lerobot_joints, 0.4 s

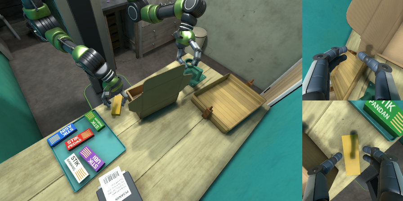R joints -15 -2 98 18 -57 130, 522 -101 818, 21 -16 -97, -57 -82 1, 50, tips 0 -35 146, 12 33 147, -12 33 147. L joints 15 11 105 34 -105 -1, 638 232 1008, 81 -32 -49, -59 -38 -71, 26, tips 0 22 146, 12 -21 146, -12 -21 146. Torso joints 673. Base. Camera 926 -194 1413, -45 35 -82, 56 82 5
{"right_j1.pos": -15.3, "right_j2.pos": -2.5, "right_j3.pos": 98.2, "right_j4.pos": 17.5, "right_j5.pos": -57.4, "right_j6.pos": 130.1, "right_grip.pos": 40, "right_thumb_x.pos": 0.0, "right_thumb_y.pos": -34.5, "right_thumb_z.pos": 145.8, "right_index_x.pos": 11.5, "right_index_y.pos": 32.5, "right_index_z.pos": 147.1, "right_middle_x.pos": -11.5, "right_middle_y.pos": 32.8, "right_middle_z.pos": 146.9, "left_j1.pos": 14.8, "left_j2.pos": 10.6, "left_j3.pos": 105.4, "left_j4.pos": 34.1, "left_j5.pos": -105.4, "left_j6.pos": -1.0, "left_grip.pos": 20, "left_thumb_x.pos": 0.0, "left_thumb_y.pos": 21.9, "left_thumb_z.pos": 145.5, "left_index_x.pos": 11.5, "left_index_y.pos": -20.9, "left_index_z.pos": 146.2, "left_middle_x.pos": -11.5, "left_middle_y.pos": -20.9, "left_middle_z.pos": 146.2, "t1.pos": 672.5, "forward.pos": 0.0, "left.pos": 0.0, "turn_left.pos": 0.0}

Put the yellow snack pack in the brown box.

{"right_j1.pos": -15.2, "right_j2.pos": -2.4, "right_j3.pos": 95.5, "right_j4.pos": 18.1, "right_j5.pos": -54.9, "right_j6.pos": 129.0, "right_grip.pos": 40, "right_thumb_x.pos": 0.0, "right_thumb_y.pos": -34.6, "right_thumb_z.pos": 145.7, "right_index_x.pos": 11.5, "right_index_y.pos": 32.6, "right_index_z.pos": 147.0, "right_middle_x.pos": -11.5, "right_middle_y.pos": 32.9, "right_middle_z.pos": 146.9, "left_j1.pos": 14.8, "left_j2.pos": 10.6, "left_j3.pos": 105.3, "left_j4.pos": 34.2, "left_j5.pos": -105.4, "left_j6.pos": -1.0, "left_grip.pos": 21, "left_thumb_x.pos": 0.0, "left_thumb_y.pos": 22.2, "left_thumb_z.pos": 145.6, "left_index_x.pos": 11.5, "left_index_y.pos": -21.3, "left_index_z.pos": 146.3, "left_middle_x.pos": -11.5, "left_middle_y.pos": -21.3, "left_middle_z.pos": 146.3, "t1.pos": 672.6, "forward.pos": 0.0, "left.pos": 0.0, "turn_left.pos": 0.0}
